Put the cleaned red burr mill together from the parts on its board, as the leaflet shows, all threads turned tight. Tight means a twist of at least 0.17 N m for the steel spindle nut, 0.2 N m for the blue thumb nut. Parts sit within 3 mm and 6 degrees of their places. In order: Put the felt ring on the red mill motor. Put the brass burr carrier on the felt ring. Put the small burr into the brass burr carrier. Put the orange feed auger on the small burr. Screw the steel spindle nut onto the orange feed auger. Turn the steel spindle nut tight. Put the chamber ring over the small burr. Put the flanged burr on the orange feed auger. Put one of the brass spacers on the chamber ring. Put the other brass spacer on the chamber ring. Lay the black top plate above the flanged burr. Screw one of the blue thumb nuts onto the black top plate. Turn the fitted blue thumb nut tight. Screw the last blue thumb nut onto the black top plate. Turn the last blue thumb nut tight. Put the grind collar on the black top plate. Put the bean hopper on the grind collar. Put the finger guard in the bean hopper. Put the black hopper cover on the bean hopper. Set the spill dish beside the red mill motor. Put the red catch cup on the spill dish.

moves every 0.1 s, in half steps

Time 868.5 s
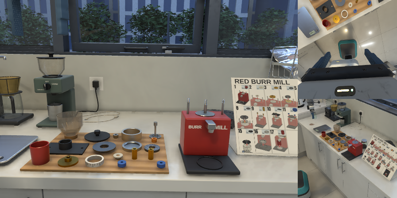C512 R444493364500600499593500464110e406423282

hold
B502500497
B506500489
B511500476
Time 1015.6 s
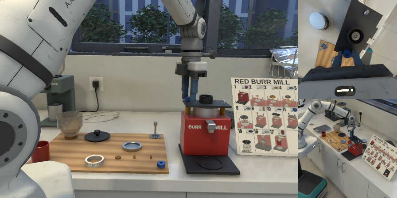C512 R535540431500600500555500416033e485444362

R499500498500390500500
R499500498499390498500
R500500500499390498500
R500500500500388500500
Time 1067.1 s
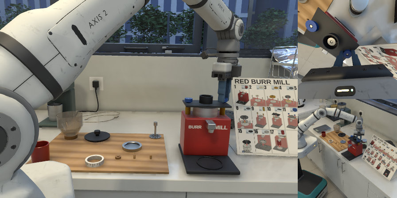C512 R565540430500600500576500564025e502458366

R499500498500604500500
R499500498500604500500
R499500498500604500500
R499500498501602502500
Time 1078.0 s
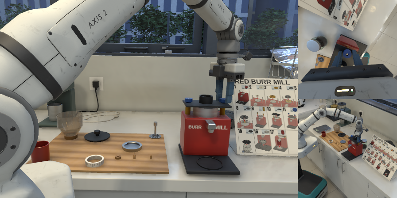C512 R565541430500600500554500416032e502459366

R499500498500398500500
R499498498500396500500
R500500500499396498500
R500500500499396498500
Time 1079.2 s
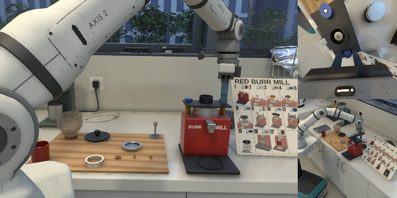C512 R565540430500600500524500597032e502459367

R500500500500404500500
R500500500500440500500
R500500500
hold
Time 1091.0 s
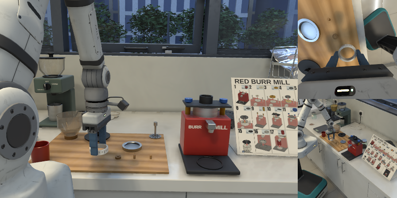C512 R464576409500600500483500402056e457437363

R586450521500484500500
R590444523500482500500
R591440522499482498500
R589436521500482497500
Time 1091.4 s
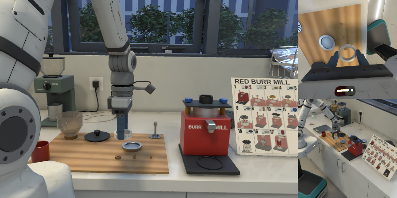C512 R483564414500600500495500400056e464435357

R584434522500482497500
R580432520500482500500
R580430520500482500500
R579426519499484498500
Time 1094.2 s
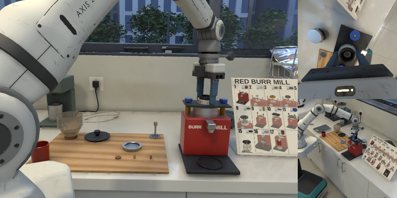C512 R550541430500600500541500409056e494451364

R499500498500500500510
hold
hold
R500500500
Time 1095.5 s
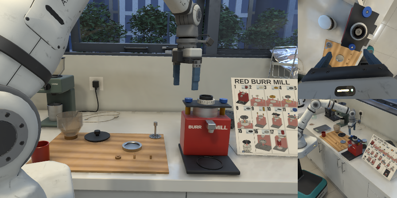C512 R529529435501600500541500409107e482443361

R392508525
R393516524
R395522522
R396528524
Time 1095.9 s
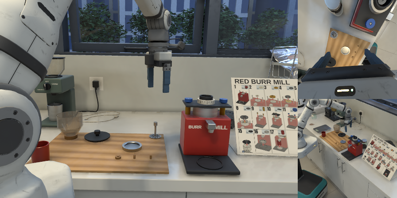C512 R506533440501600500541500409110e472440362

R398530523
R397532521
R398532523
R396532524
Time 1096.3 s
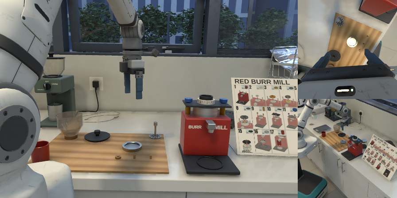C512 R484540445501600500541500409110e464440365

R396532524
R397532521
R397532521
R398530523500500503500
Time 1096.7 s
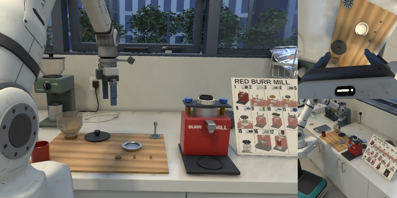C512 R461547450501600500541499409110e455442370

R396526524
R395522522
R392520522
R393516524
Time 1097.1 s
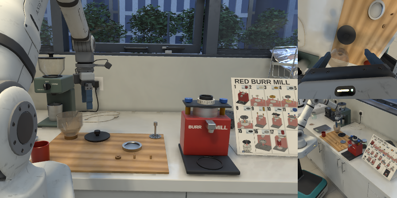C512 R438552456500600499541499409110e445446376

R398514523
R414510517
R436506513
R465502507
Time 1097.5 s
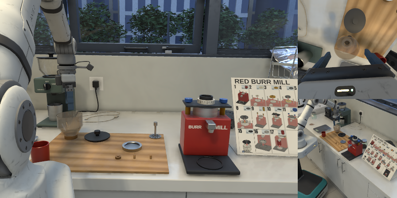C512 R422554459500600500541499409110e437451380

hold
hold
hold
R504520499
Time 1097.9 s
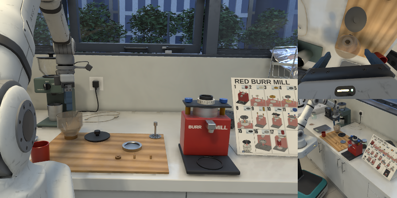C512 R421554460500600500541500409110e436451380

R507540499
R506552501
R502550499
R500540497
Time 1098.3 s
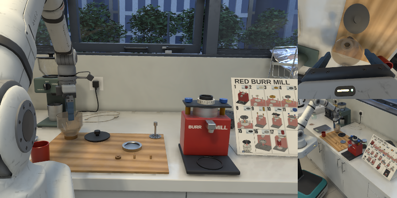C512 R422565459500600500541500409110e436455384

R500526500
R500514500
R500504500
hold
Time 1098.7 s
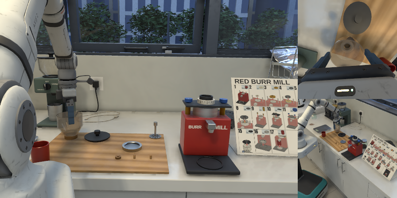C512 R422568459500600500541500409110e436456385

R500498500500500500478
hold
R500500500
hold
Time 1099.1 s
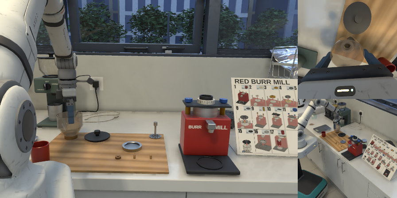C512 R422568459500600500541500409100e436456385

hold
hold
R500498500
R500486500
R500472500
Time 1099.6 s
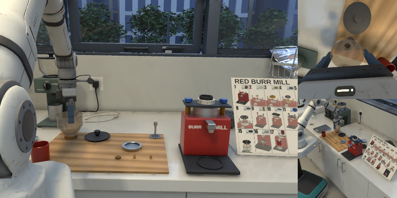C512 R422567459500600500541500409099e436456385

R500458500
R500454500
R500468500
hold
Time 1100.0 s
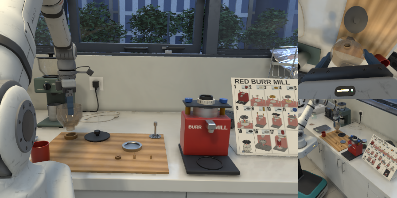C512 R422559459500600500541500409099e436452382

hold
hold
R525486496
R552474489
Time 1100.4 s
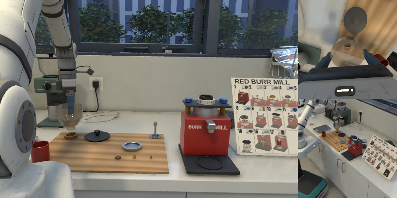C512 R424558459500600500541500409099e437452381

R576462483
R588456479
R593452479
R595452478
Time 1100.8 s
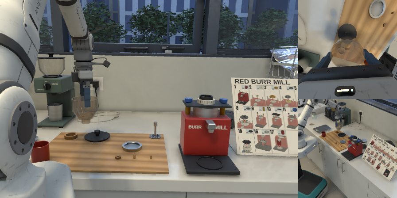C512 R442549455500600500541500409099e446445375

R595452481502500499500
R593454479
R593454479
R593454479
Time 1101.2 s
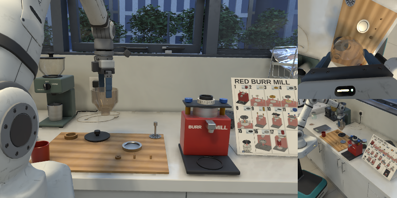C512 R463539450500600501541501409099e454440367

R593452479
R595454478
R596454480
R593454479
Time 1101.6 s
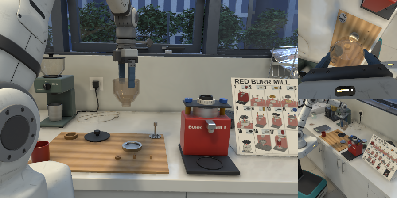C512 R483529445500600501541501409099e462437362

R593454479
R593454479
R595454478
R595456478
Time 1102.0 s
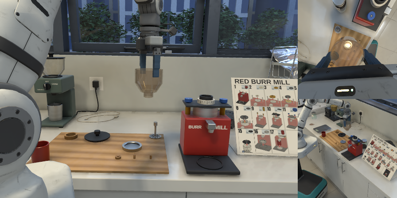C512 R504519441499600501541501409099e469437358

R596462480
R599468480
R602478477
R602486475
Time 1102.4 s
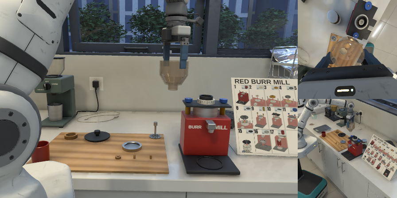C512 R525512436499600501541501409099e477439358

R602494477
R598500478
R582504481499500498500
R560504485
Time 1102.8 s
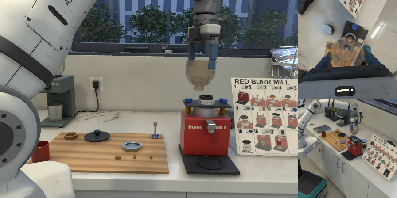C512 R546512431499600500541501409099e488444360

R532502492
hold
hold
hold
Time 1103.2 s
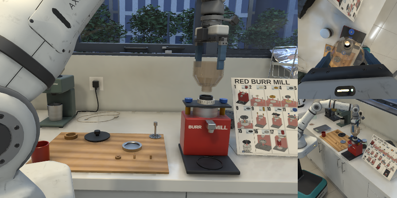C512 R550512430500600500541500409099e490446360

hold
R500510500
R500518500
R501520502
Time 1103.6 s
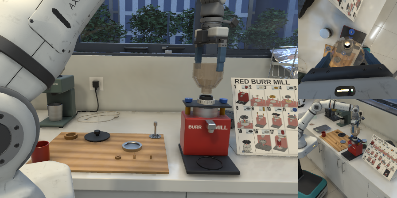C512 R550514430500600500541500409099e490446360

R501516502
R500518500
R499520498
R499522498
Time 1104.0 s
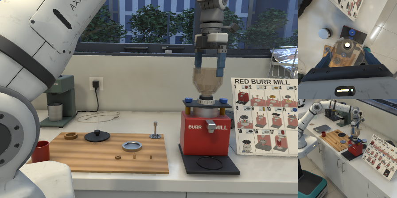C512 R550518430500600500541500409099e491446361

R500518500
R500510500
hold
hold
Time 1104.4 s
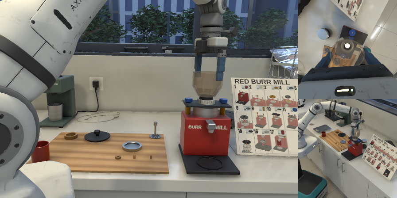C512 R550521430500600500541500409099e491447361

R500500500500500500510
R500500500500500500509
hold
hold
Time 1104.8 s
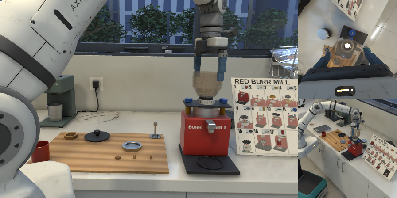C512 R550521430500600500541500409108e491447361

hold
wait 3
R499472498
R494444502500500500460
R473440521500500500460
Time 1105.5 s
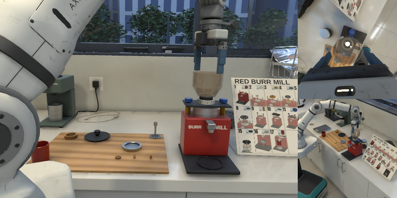C512 R549513431500600500541500409101e490446361

R448456541500500500460
R429484559500500500460
R417506566500500500460
R414524569500500500460
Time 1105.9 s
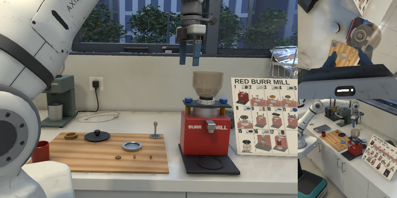C512 R534511444500600500541500409065e484446365

R417532569500500500460
R423544564501500502466
R430558556
R447578542
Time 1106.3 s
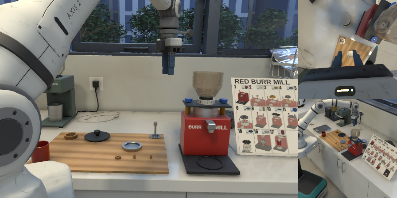C512 R518522457500600500541500409029e479450374

R462596530
R475606520
R480608516
R481608515
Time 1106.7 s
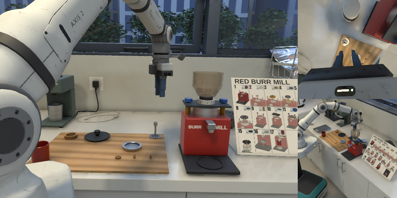C512 R512545462500600500541500409027e478456380

R483604514
R486586511
R489564509
R494534505
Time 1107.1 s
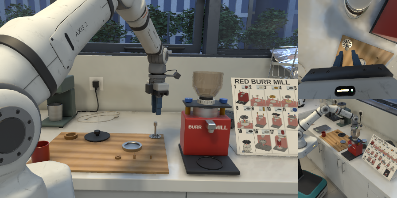C512 R509562464500600500541500409027e479463386

hold
R500498500
hold
R500502500
R497516500
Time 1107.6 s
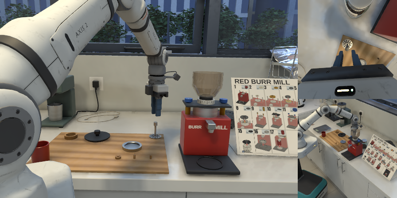C512 R509563464500600501541501409027e479464387

R496532501
R497540502
R500540500
R500532497
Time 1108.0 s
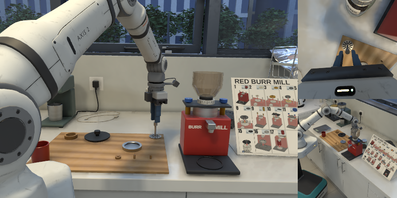C512 R509571465500600500541500409027e479467389

R500520500
R500510500
hold
hold
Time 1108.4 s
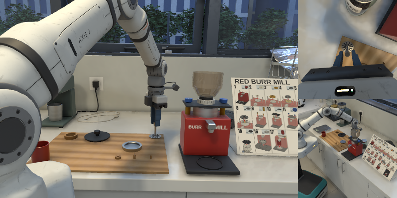C512 R509574464500600500541500409027e480469390

R500500500500500500480
hold
hold
hold
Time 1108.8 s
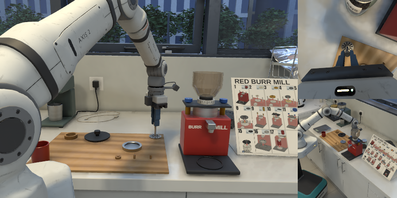C512 R509574465500600500541500409016e480469390

hold
hold
R499496498
R499488498
R500476500
